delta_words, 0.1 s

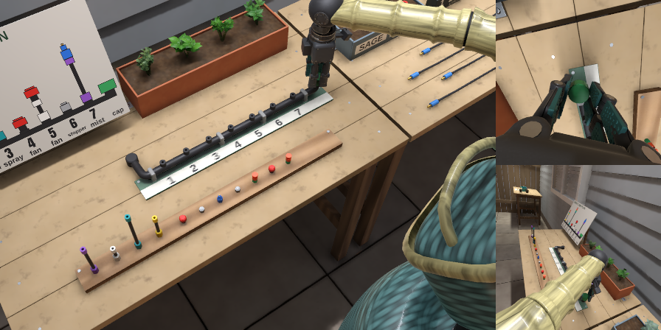R 184 1083 1047, -1 100 0, 11 0 -99, 32. Camera 1159, 0 82 57, 100 0 0

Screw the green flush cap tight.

R right 4 down 1 near 2 cw 26 close 32
